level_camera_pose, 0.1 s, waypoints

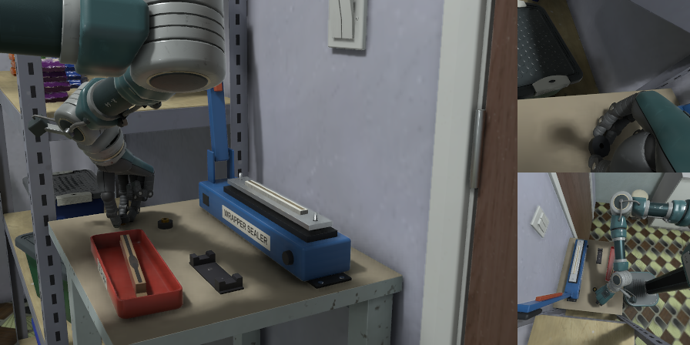R -237 335 976, -1 100 -1, 29 1 96, 18, tips 15 31 123, 24 65 125, 6 64 124, -10 40 61, -21 40 55. Base. Camera 350, 0 26 97, 100 1 0
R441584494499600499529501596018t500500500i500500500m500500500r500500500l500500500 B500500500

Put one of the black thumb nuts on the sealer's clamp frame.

R441584494499600499529501596004t501514495i499493498m500493497r500500496l500500497
